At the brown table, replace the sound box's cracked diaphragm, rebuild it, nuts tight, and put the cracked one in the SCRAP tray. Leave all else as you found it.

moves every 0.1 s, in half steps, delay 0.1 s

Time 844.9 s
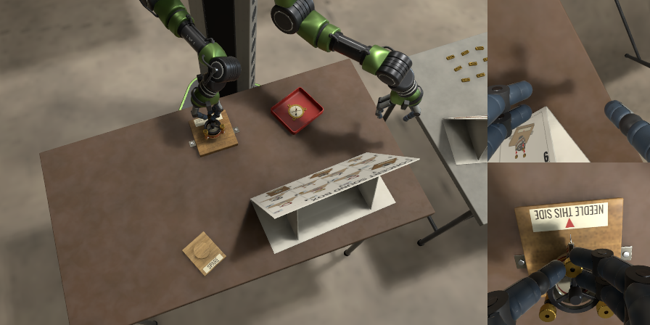C566 R474808432500600500594500534005t500489645i512509646m488512647e435740503 L626797427500600500597500475064t500541645i512460647m488459647e540742484

hold
Rt500504498i500498499m500495498
R500498500500498500500t500499500i500499500m500499500
Rt500499500i500502500m500502500
Rt500498500i500503500m500503500
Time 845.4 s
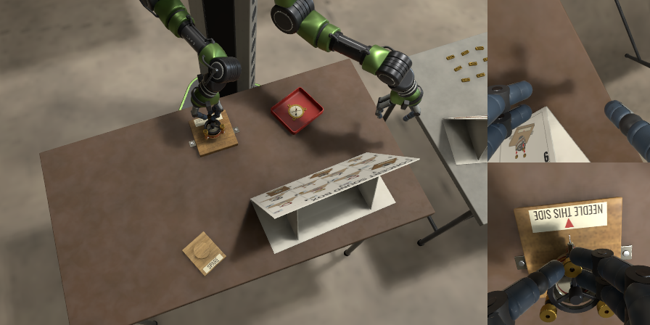C566 R474808432500600500594500534007t500487645i512510646m488513647e435740503 L626797427500600500597500475064t500541645i512460647m488459647e540742484

Rt500497500i500504500m500504500
R498496501t500495500i500506500m500504500
R499488503i500507500
R499480503i500506500
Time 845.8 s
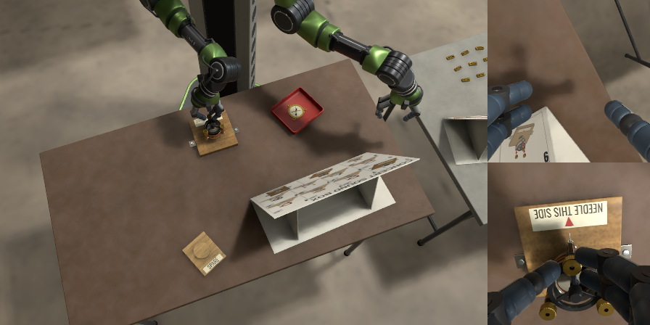C566 R474807431500600500594500534017t500482645i512516646m488517647e435740503 L626797427500600500597500475064t500541645i512460647m488459647e540742484

R497478499500488500500
R496480493500476500500t500499500i500500501
R496486487500466500500
R495494485500460500500i500499500
